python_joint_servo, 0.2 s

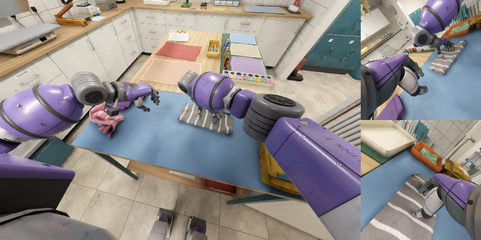R joints 87 -3 -90 50 54 -109 146, 523 -38 20, 0 0 -100, -4 -100 0, 54, tips 15 12 124, 21 81 125, 4 81 125, -13 81 122. L joints 26 66 -17 127 60 -48 9, 436 207 134, 21 -15 -97, -79 55 -26, 30, tips 15 -24 124, 21 -69 126, 4 -69 125, -13 -70 122. Torso joints 497. Base. Camera 120 16 502, 58 13 -80, 21 -98 0
right.servo_j([1.514, -0.052, -1.573, 0.879, 0.938, -1.906, 2.547])
right.gripper.move(0.054)
right.move_thumb(0.015, 0.012, 0.124)
right.move_index(0.021, 0.081, 0.125)
right.move_middle(0.004, 0.081, 0.125)
right.move_ring(-0.013, 0.081, 0.122)
left.servo_j([0.461, 1.149, -0.301, 2.223, 1.051, -0.830, 0.151])
left.gripper.move(0.030)
left.move_thumb(0.015, -0.024, 0.124)
left.move_index(0.021, -0.069, 0.126)
left.move_middle(0.004, -0.069, 0.125)
left.move_ring(-0.013, -0.070, 0.122)
torso.move(0.497)
base.move(0.000, 0.000, 0.000)

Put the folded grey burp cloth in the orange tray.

right.servo_j([1.504, -0.064, -1.582, 0.853, 0.934, -1.887, 2.540])
right.move_thumb(0.015, 0.013, 0.124)
right.move_index(0.021, 0.080, 0.125)
right.move_ring(-0.012, 0.081, 0.122)
left.servo_j([0.463, 1.147, -0.303, 2.221, 1.051, -0.830, 0.150])
left.move_middle(0.004, -0.068, 0.125)
left.move_ring(-0.013, -0.069, 0.122)
